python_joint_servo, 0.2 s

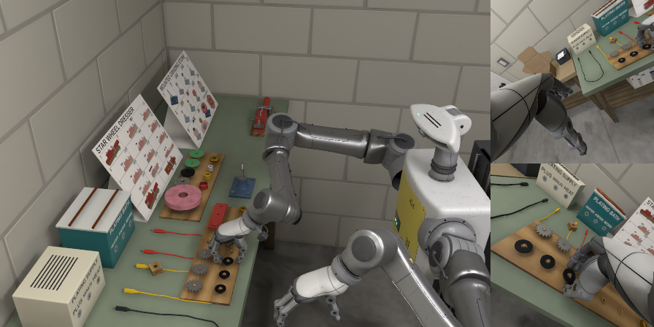R joints 93 33 -86 111 55 -88 110, 643 36 28, 3 0 -100, 98 -18 3, 37, tips 14 24 134, 26 77 136, 7 78 135, -11 43 72. L joints 18 89 21 138 89 -93 52, 461 403 201, 0 0 -100, -100 0 0, 104, tips 9 10 133, 25 -112 135, 7 -113 135, -11 -113 131. Torso joints 616. Base. Camera 610 1180 1083, -1 -85 -53, -100 2 0
right.servo_j([1.622, 0.582, -1.501, 1.930, 0.967, -1.542, 1.924])
right.gripper.move(0.037)
right.move_thumb(0.014, 0.024, 0.134)
right.move_index(0.026, 0.077, 0.136)
right.move_middle(0.007, 0.078, 0.135)
right.move_ring(-0.011, 0.043, 0.072)
left.servo_j([0.316, 1.557, 0.369, 2.405, 1.551, -1.630, 0.910])
left.gripper.move(0.104)
left.move_thumb(0.009, 0.010, 0.133)
left.move_index(0.025, -0.112, 0.135)
left.move_middle(0.007, -0.113, 0.135)
left.move_ring(-0.011, -0.113, 0.131)
torso.move(0.616)
base.move(0.000, 0.000, 0.000)

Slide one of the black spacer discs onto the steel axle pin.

right.gripper.move(0.029)
right.move_thumb(0.015, 0.028, 0.134)
right.move_index(0.026, 0.072, 0.135)
right.move_middle(0.007, 0.073, 0.135)
